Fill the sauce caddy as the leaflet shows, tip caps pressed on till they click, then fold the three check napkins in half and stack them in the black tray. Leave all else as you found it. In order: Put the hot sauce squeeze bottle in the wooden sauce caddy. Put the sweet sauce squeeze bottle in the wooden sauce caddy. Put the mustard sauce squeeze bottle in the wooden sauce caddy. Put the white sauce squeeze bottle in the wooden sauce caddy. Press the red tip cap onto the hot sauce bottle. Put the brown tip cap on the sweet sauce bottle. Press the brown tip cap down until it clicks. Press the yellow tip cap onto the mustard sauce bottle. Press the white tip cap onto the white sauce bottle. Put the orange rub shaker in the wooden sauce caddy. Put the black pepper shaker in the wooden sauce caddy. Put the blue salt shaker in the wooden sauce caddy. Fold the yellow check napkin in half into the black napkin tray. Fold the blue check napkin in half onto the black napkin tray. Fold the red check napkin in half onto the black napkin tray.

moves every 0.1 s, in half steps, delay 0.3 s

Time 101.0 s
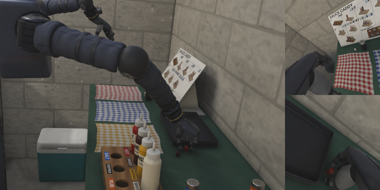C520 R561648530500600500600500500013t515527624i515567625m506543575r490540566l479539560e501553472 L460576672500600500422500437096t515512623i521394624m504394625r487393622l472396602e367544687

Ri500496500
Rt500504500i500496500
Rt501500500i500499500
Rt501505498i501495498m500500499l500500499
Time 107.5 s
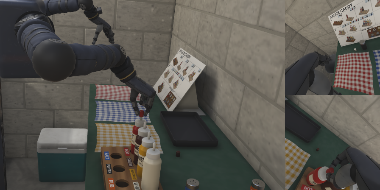C520 R512603503500600500600500509003t516535624i516560625m507546562r490543556l478542551e458545425 L460576672500600500422500437096t515512623i521394624m504394625r487393622l472396602e367544687

R498504499t505534483i507467482
Rr499500500
R500506500r500500499l500501500
R500508500i507467482
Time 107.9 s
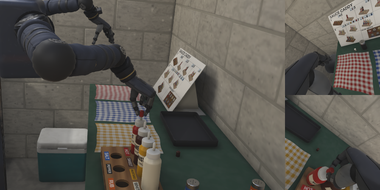C520 R512603503500600500600500509001t516536623i516559625m507545563r490543557l478541551e458545425 L460576672500600500422500437096t515512623i521394624m504394625r487393622l472396602e367544687

R500510500m500501499
hold
R500512497
R500514497
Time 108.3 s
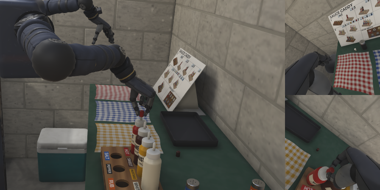C520 R512604503501600500600499509001t516536623i516559625m507545563r490543556l478542551e458545425 L460576672500600500422500437096t515512623i521394624m504394625r487393622l472396602e367544687

R498516499
hold
hold
R500518497
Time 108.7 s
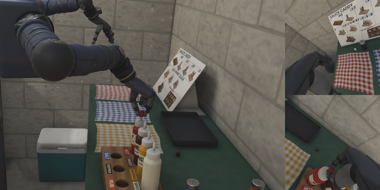C520 R512604503501600500600499509001t516536623i516559625m507545562r490543556l478542551e457545425 L459576672500600500422500437096t515512623i521394624m504394625r487393622l472396602e367544687

hold
R500520497
hold
R500520500
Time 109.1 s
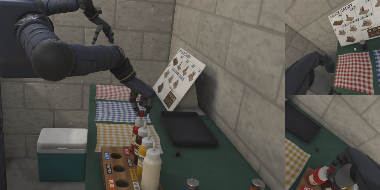C520 R512604503501600500600499509001t516537623i516559625m507545562r490543556l478542551e458545425 L459576672500600500422500437096t515512623i521394624m504394625r487393622l472396602e367544687

R500522500
hold
R500520497
hold
hold
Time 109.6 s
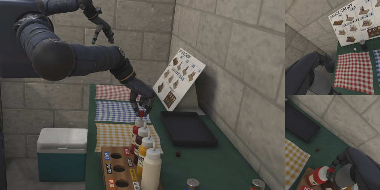C520 R512605503501600500600499509001t516536623i516559625m507545562r490543556l478542551e458545425 L459576672500600500422500437096t515512623i521394624m504394625r487393622l472396602e367544687

R498514499
R500510500
R501508498
R501504498
R498502499
R500500500t503533483
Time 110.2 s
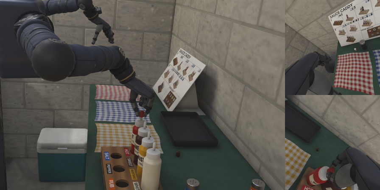C520 R512604503501600500600499509001t516536623i516559625m507545562r490543556l478542551e458545425 L459576672500600500422500437096t515512623i521394624m504394625r487393622l472396602e367544687

R500498500
R500496500
hold
hold
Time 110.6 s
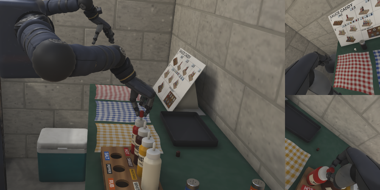C520 R512604503500600500600500509001t516536623i516559625m507545562r490543556l478542551e458545425 L460576672500600500422500437096t515512623i521394624m504394625r487393622l472396602e367544687

hold
R500496500
R500494500
R500492500
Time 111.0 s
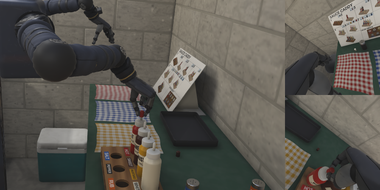C520 R512604503500600500600500509001t515536623i516559625m507545562r490543556l478542551e458545425 L460576672500600500422500437096t515512623i521394624m504394625r487393622l472396602e367544687

hold
R497496500
hold
hold
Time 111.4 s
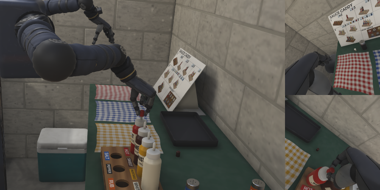C520 R512603502500600500600500509001t515536623i516559625m507545562r490543556l478542551e458545425 L460576672500600500422500437096t515512623i521394624m504394625r487393622l472396602e367544687

R500498500
Rt506533483
R500502500
R500504500
R499506502
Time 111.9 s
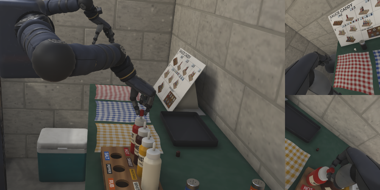C520 R512603502500600500600500509001t515536623i516559625m507545562r490543556l478542551e457545425 L460576672500600500422500437096t515512623i521394624m504394625r487393622l472396602e367544687

R499506502t504526488i505474488
Rt501509497i501491497
Rt500499500i500501500
Rt500498500i500502500
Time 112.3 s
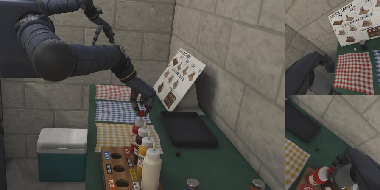C520 R512604503500600500600500509001t516536623i516559625m507545562r490543556l478542551e458545425 L460576672500600500422500437096t515512623i521394624m504394625r487393622l472396602e367544687

Rt500498500i500503500
Rt501497500i500504500
R500502500t500492500i499507500m500499505r500499502l501498502
Ri500505500m500498507r500498506l500499503
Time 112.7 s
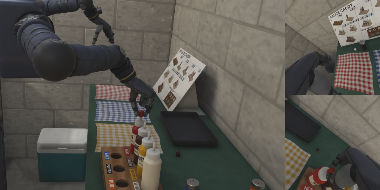C520 R512604503500600500600500509005t515533624i516561625m507545562r490543556l478542551e458545425 L460576672500600500422500437096t515512623i521394624m504394625r487393622l472396602e367544687

Ri500503500m500500506r500500505l501498505
Rt500499501m500501504r500499503l500499503
Rm500501503r500500502
Rr500500502l500500502
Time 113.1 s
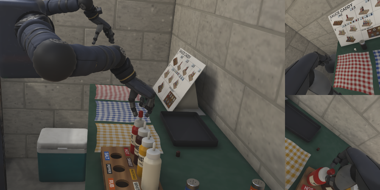C520 R512604503500600500600500509014t515527624i515568625m507544567r490541559l478541553e458545425 L460576672500600500422500437096t515512623i521394624m504394625r487393622l472396602e367544687

Rm499500502r500500502
Rr500500502
Rm500500502r500500502l500500502
R500498500t500498500i500502501r500500502
R500490500m500499501r500499501
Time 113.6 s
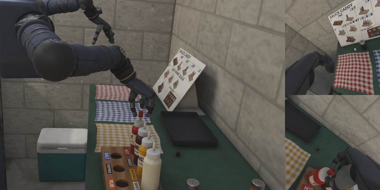C520 R512604503500600500600500509016t515526625i516568625m506545572r490541564l478540558e458545425 L460576672500600500422500437096t515512623i521394624m504394625r487393622l472396602e367544687

R500480500m500499501r500499501l501499501
R500466500
R500458500
R509454505500504500500
R521458509500510500500
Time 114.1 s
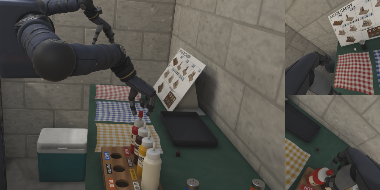C520 R512602503500600500600500509018t515524625i516571626m506544574r490540566l478539559e458544425 L460576672500600500422500437096t515512623i521394624m504394625r487393622l472396602e367544687

R541472519500520500500
R557486527500528500500
R566494532500534500500
R566496532500536500500e579456565
